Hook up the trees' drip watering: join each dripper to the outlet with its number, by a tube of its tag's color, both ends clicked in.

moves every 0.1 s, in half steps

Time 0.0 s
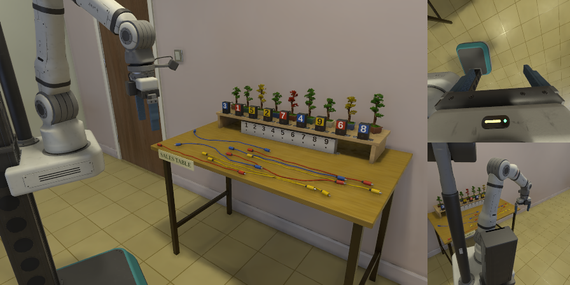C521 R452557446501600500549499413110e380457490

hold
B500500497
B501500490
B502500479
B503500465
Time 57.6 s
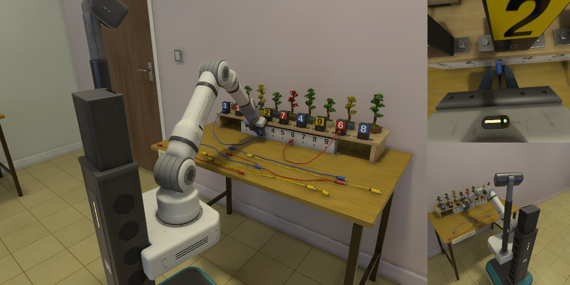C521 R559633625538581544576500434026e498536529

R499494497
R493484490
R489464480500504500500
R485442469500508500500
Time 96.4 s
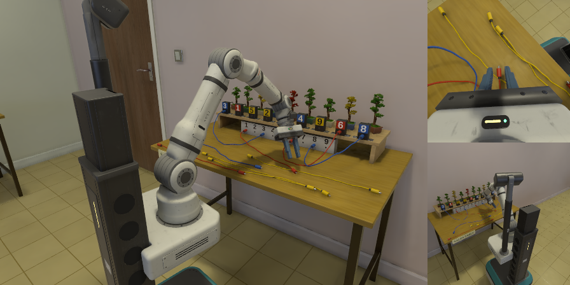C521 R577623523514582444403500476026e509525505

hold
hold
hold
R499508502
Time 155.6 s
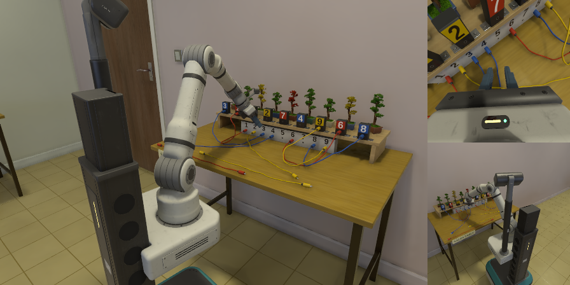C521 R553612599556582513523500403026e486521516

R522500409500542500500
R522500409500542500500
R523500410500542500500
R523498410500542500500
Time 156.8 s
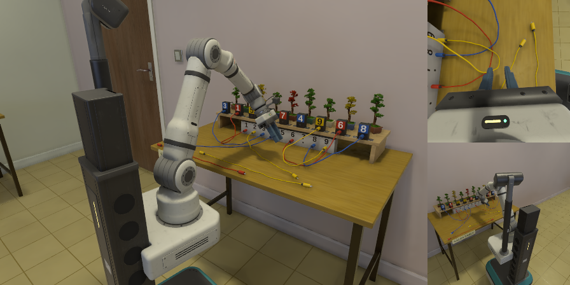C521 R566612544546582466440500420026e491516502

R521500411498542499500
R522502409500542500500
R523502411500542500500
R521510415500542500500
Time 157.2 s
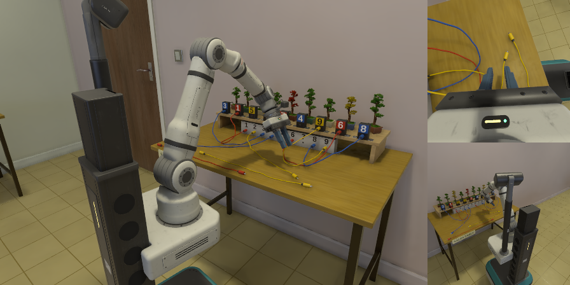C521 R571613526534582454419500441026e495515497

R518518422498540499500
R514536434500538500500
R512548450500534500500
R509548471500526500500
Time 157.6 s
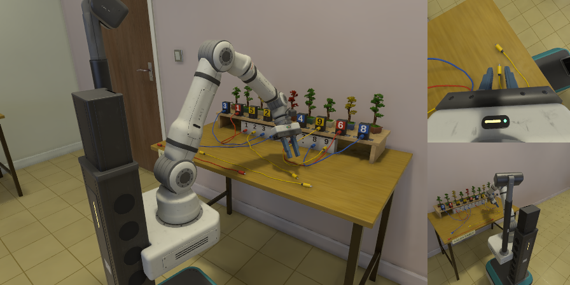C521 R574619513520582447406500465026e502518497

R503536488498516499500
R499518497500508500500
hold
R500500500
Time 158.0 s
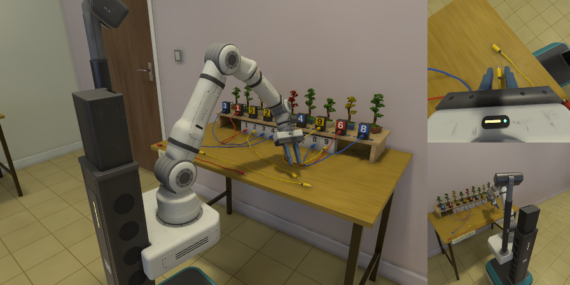C521 R575624511516582445404500472026e506520498

hold
hold
R500506500
R501516503500498500500
R500534504
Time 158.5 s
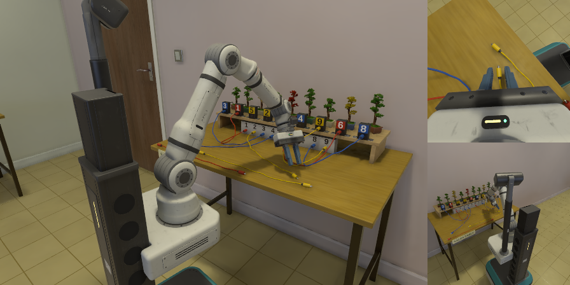C521 R575625511516582445404500472026e506521499

R502546505498496499500
R501550503
R501544503500498500500
R500532500
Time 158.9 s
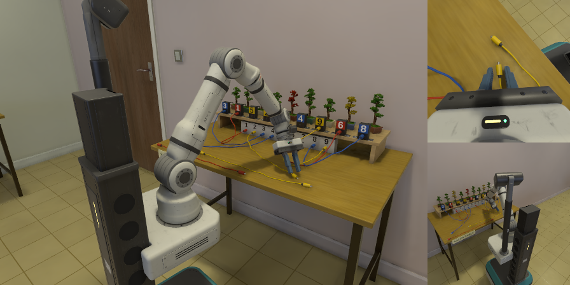C521 R575635512517582445405500470026e510524502

R500522500
R500512500
hold
hold
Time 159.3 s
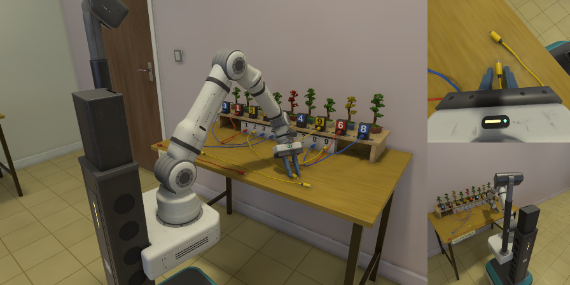C521 R575638512517582445405500470026e512525503

R500500500500500500474
hold
hold
hold
hold
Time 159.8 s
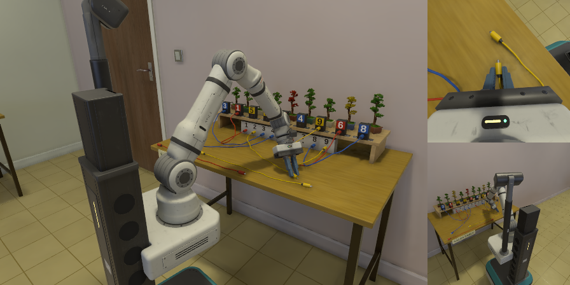C521 R575638512517582445405500470014e512526503

hold
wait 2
R500486500500498500500
R500470500500496500500
R498442505500488500500
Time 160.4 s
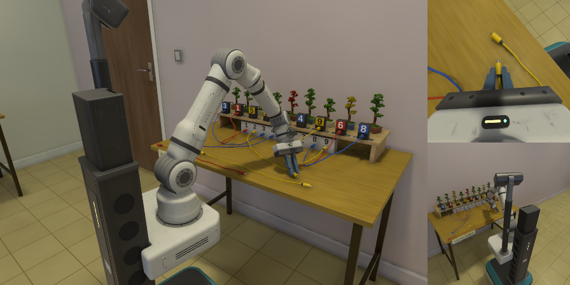C521 R575635512518582445405500469013e510524502

R496424514500480500500
R493426530500470500500
R490444542500464500500
R488464556498460499500
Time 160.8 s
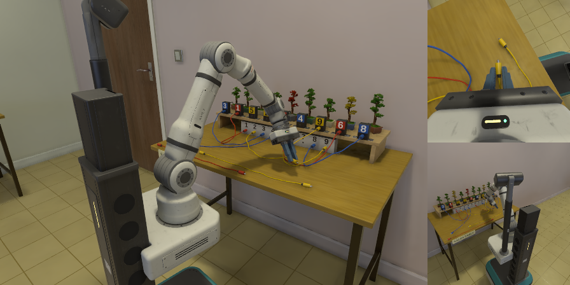C521 R574622517528582450412500452013e501518498

R487474562500460500500
R487482569500460500500
R485484568500460500500
R484486570500458500500
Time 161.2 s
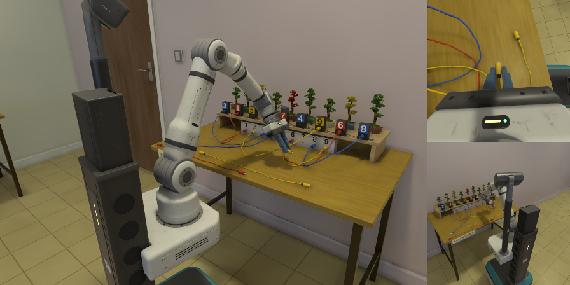C521 R571618530541581459429500429013e495516499

R484488570500458500500
R483490571500458500500
R483488571500460500500
R486486570502460501500
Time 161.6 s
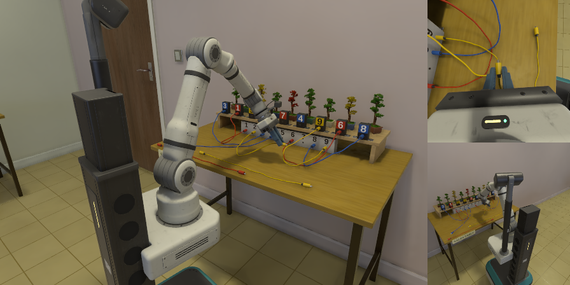C521 R567615545551581472453500412013e490515500

R486488570502458501500
R485488572500458500500
R483488571500458500500
R483488571500460500500
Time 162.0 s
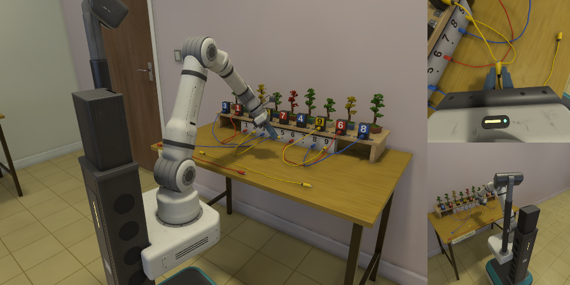C521 R564613559557581488480499402013e487514501

R484488570502460501500
R485488572500460500500
R486488570500458500500
R484488570500458500500
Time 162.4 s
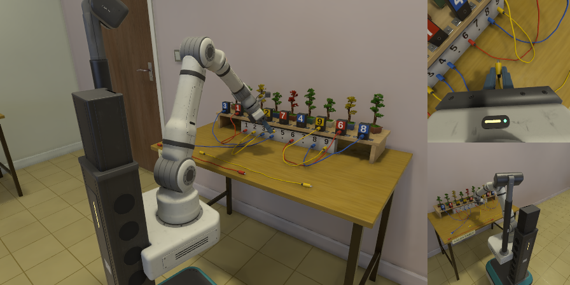C521 R561610573558581504508499400013e485514503

R483488571502458501500
R483488571502460501500
R484488570500460500500
R484486570500460500500
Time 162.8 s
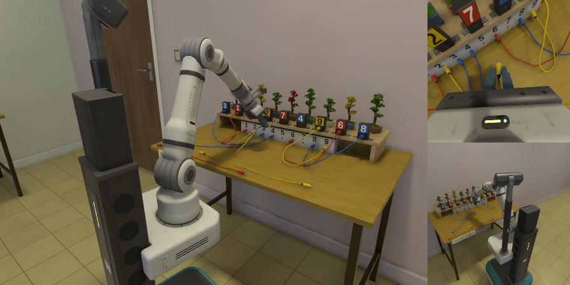C521 R558608587555581520536500407013e485515505

R483488571500458500500
R485490572502458501500
R489494572502458501500
R500508572502462501500
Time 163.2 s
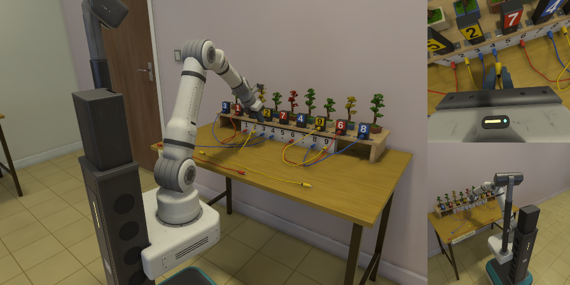C521 R554606602547581535561500421013e487517508

R510524570500466500500
R513528554500474500500
R508518535501482498500
R504506515
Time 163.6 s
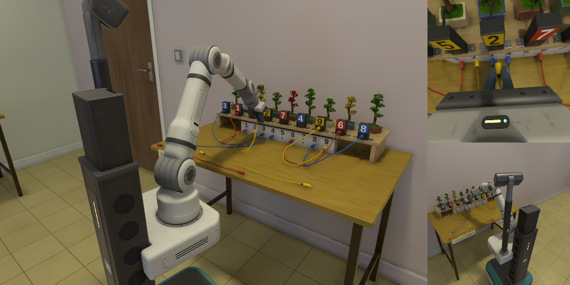C521 R556610613539581543574500433013e491522515

hold
hold
hold
R500500500
R502500501
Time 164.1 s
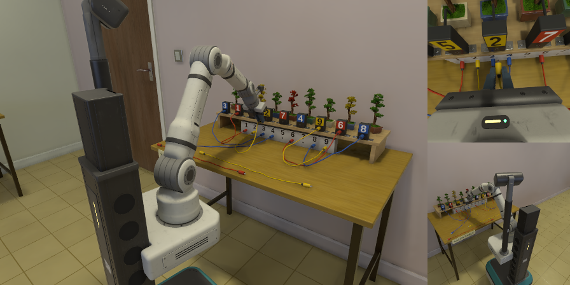C521 R557610614539581544575500434013e492522515

R507498508
R514498517499498502500
R520498524
R521500522
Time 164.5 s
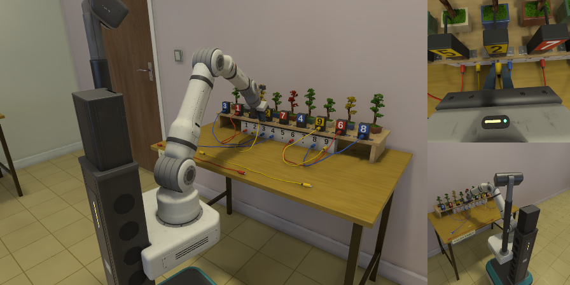C521 R560610617538581544576500435013e494524518

R518498519503500499500
R513498515
R512498512
R513498515
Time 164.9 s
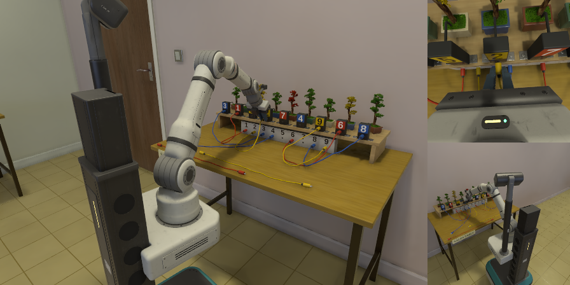C521 R561610619538582544576500435013e495527520

R515498516503500497500
R518500519
R519500522
R521500522507500494500
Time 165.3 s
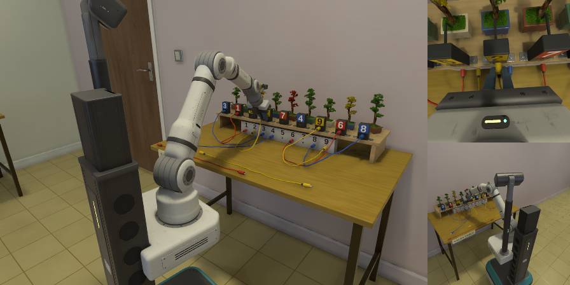C521 R562610620537582543576500435013e496528521

R521500522
hold
hold
R510500511503500497500
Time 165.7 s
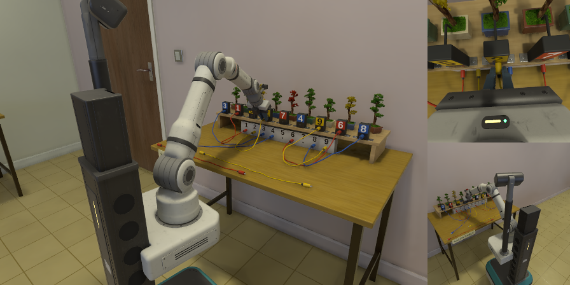C521 R562610620538582544576500435013e496528521

R506500507
R502500501503500499500
R499500497
hold
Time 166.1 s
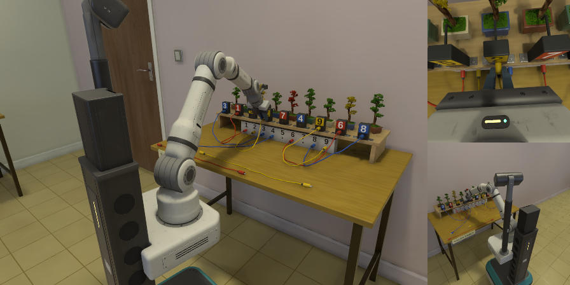C521 R562610620538581545576500435013e496527520

hold
R499500497500500500513
hold
hold
hold
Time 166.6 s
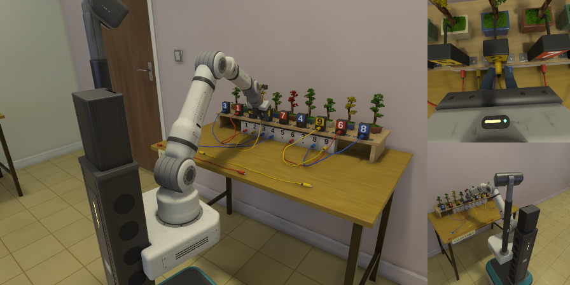C521 R562610620538581545576500435026e496527520

R498498499
R494488495
R489476486500502500500
R486464463500508500500
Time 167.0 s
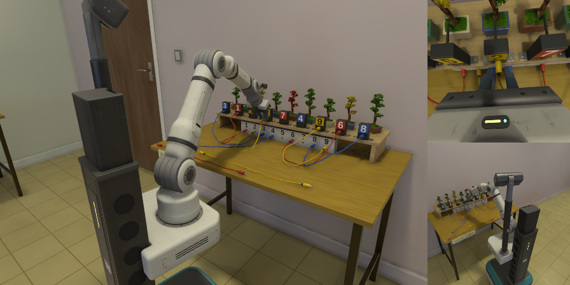C521 R561608619538581544575500434026e494525518

R487462437500516500500
R499480410500526500500
R511500393500532500500
R520516384498536499500
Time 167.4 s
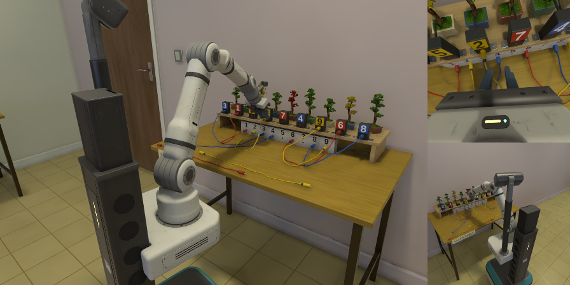C521 R561604603545581538564501423026e490518508

R521516382498536499500
R521518380497536501500
R521518380499538502500
R521518380500538500500
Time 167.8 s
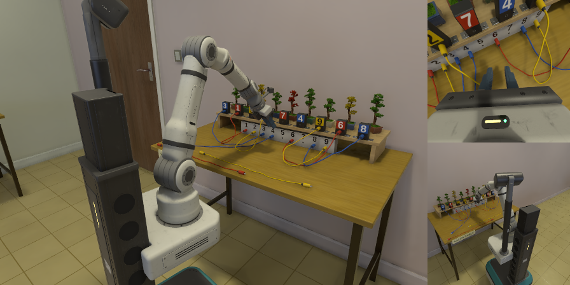C521 R565608579552581525543501410026e487513499

R521516382500538500500
R521516382497536501500
R521516382497536501500
R521518382500538500500
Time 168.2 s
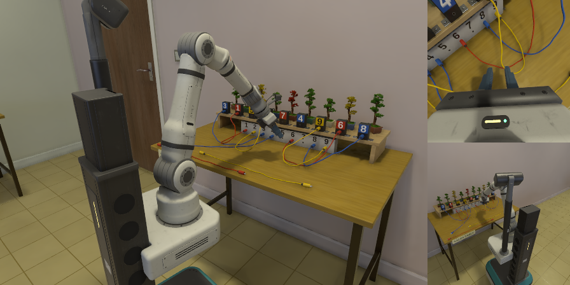C521 R569611555557582511519500402026e485511491

R521518382500538500500
R521516382500538500500
R521516382498536499500
R521516382497536501500
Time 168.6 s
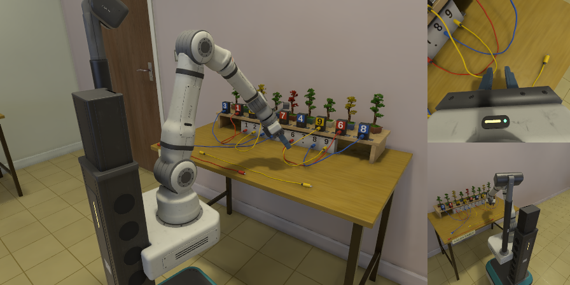C521 R574615531558582497493501400026e485509485

R521518382499536502500
R521516382500538500500
R518518383500538500500
R519520390498536499500
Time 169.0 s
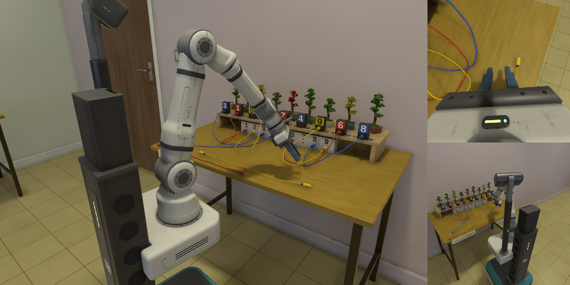C521 R578618508554582482468501405026e486509481

R518524403498532499500
R513526433498524499500
R506524463500516500500
R500514485
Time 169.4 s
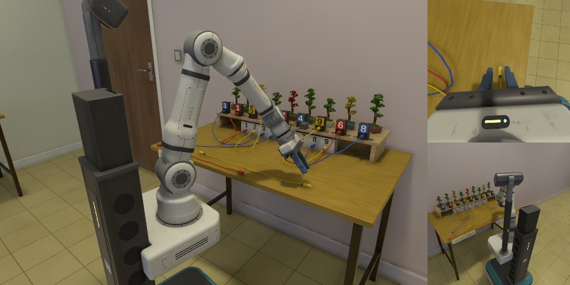C521 R581623493550582473452501412026e491510480

R500504496
hold
hold
R500508500
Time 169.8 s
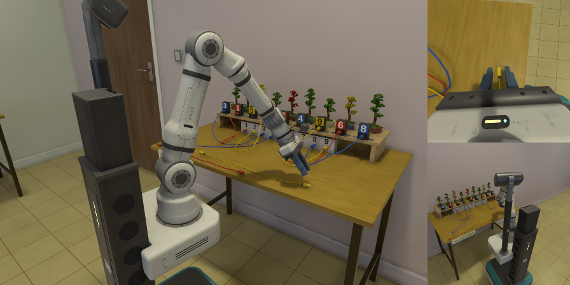C521 R581624492550582472451501413026e492510480

R500518500499502502500
R501534503
R503546503500502500500
R501548503
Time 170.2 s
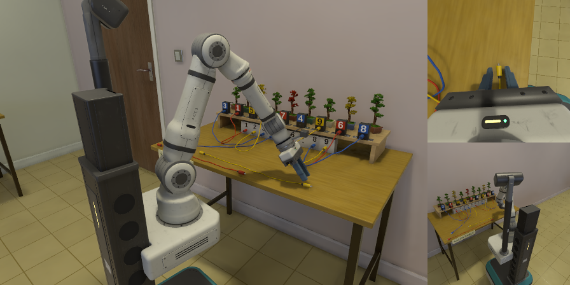C521 R581631493549582471450500413026e496512482

R499544502500502500500
R499532502
R500524500
R500512500
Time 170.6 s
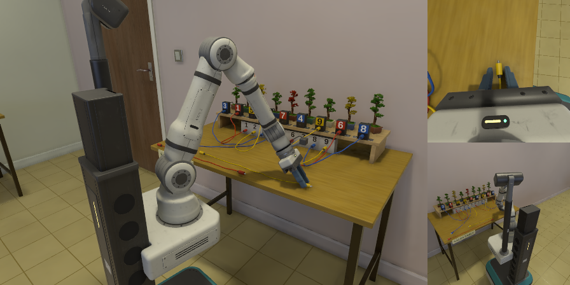C521 R581638493549582471449500414026e502515485

hold
R500500500500500500474
hold
hold
hold
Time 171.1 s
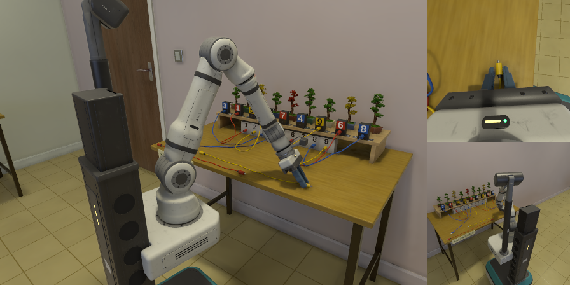C521 R581638493549582471449500414014e502515485

hold
hold
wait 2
R500486500500498500500
R502468501500496500500
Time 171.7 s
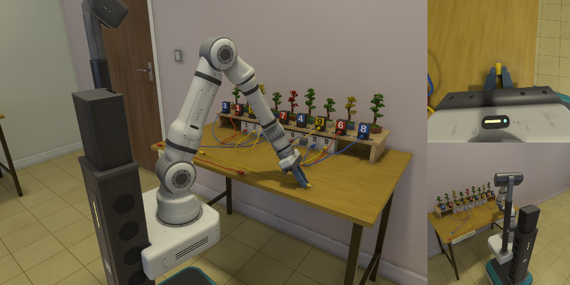C521 R581637493549582471450500413013e502515485

R501440507500492500500
R498420519500488500500
R496408542500478500500
R494412567500468500500
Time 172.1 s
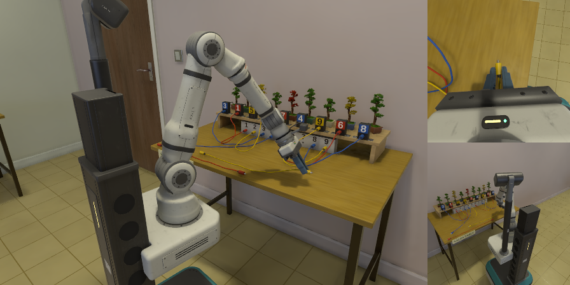C521 R581623497552582476458500409013e491510481

R494434592500460500500
R492456606500458500500
R492478615500460500500
R491490621500460500500
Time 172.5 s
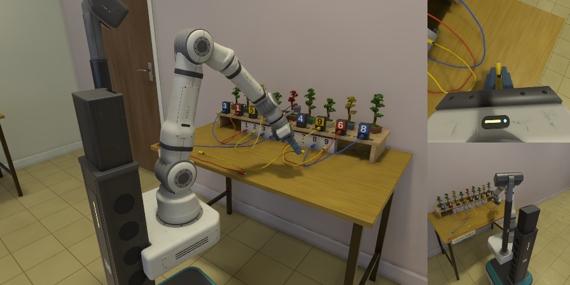C521 R579612517557582490484499401013e484508481

R490498623500460500500
R491502621502462501500
R491500621502462501500
R489502620502462501500
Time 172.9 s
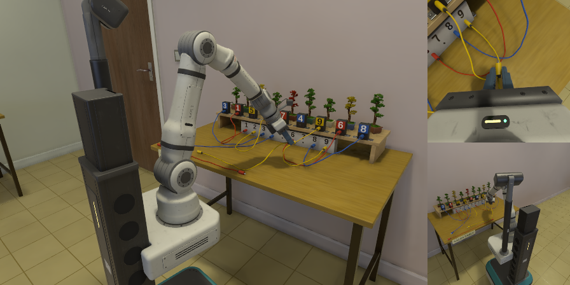C521 R577612542557582506511499401013e487510488

R489500620501460498500
R489500620500462500500
R491500621502462501500
R491502621502462501500
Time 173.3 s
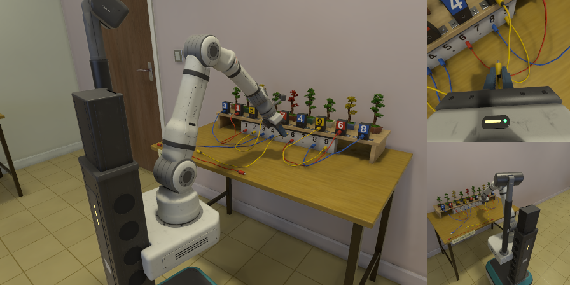C521 R575612566554582520536499407013e490513496

R490508619502460501500
R490516619502460501500
R495540603502460501500
R500564583501464498500
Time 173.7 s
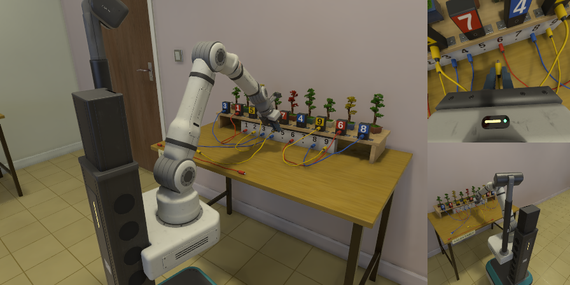C521 R573616589546582535560500420013e496519507

R509580559501468498500
R512580541502474501500
R516562523502482501500
R512542512500490500500
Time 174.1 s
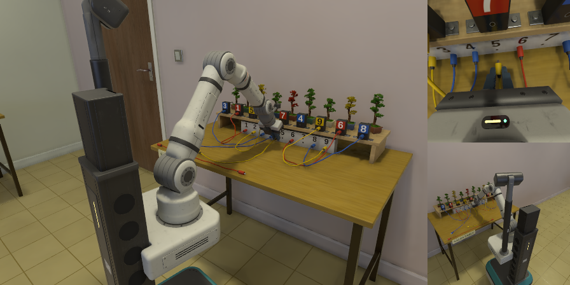C521 R575631599539582543574500433013e504528515

R506520505
hold
hold
hold
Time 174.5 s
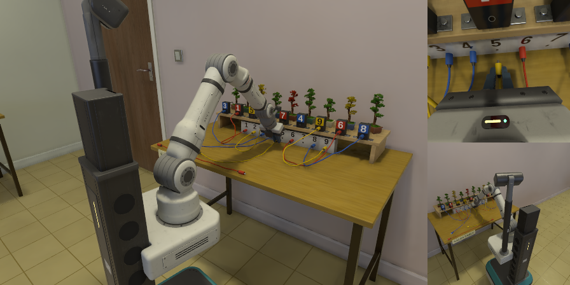C521 R576633599539582543575500434013e506529517

hold
R507498508500498500500
R514496517
R521498522
R519498522
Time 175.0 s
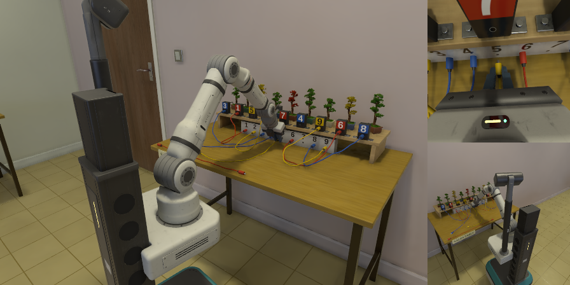C521 R578633602538582543576500435013e507531518

R516498518
R513498515
R511498514503500499500
R513498515
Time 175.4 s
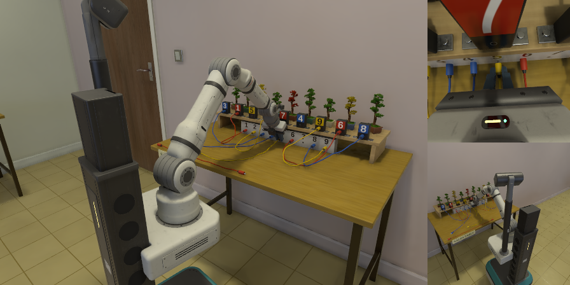C521 R580633604538582543575500434013e508533520

R514498517
R518500519
R519500522504500495500
R520500524507500494500
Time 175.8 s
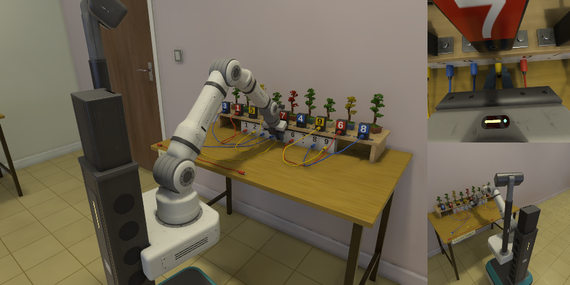C521 R581633605537583543576500435013e509534520

R520500524
hold
hold
hold
hold
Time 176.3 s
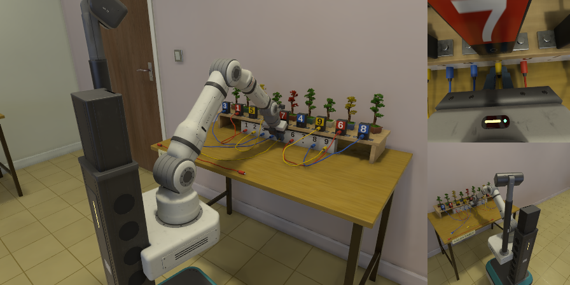C521 R581633606537582543575500434013e509535521

R510500511503500497500
R506500507
R501500503
R498500499501500498500
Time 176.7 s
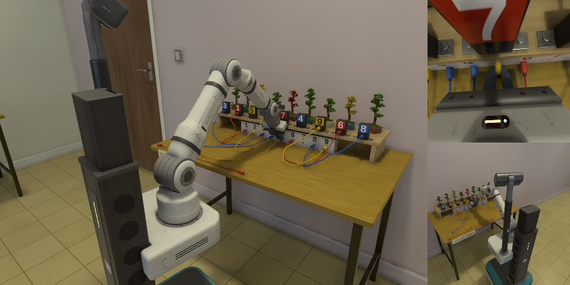C521 R581633606538581544575500434013e509534520

hold
R497500497
hold
hold
R497500497500498500513
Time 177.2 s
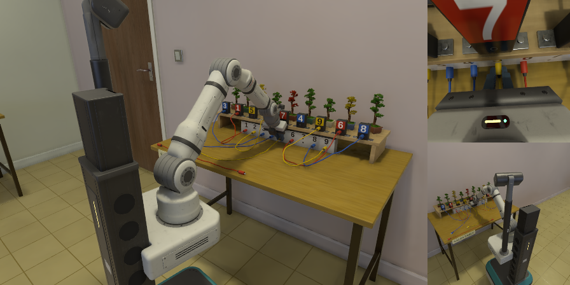C521 R581633606538581544575500434013e509534520

hold
hold
hold
R500498500
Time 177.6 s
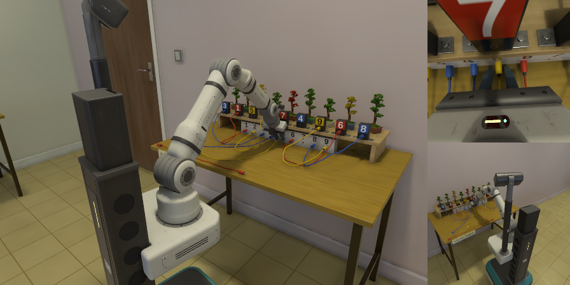C521 R581633605538581544576500435026e509534520

R495488496
R488474488500498500500
R475454478500494500500
R461440469500488500500
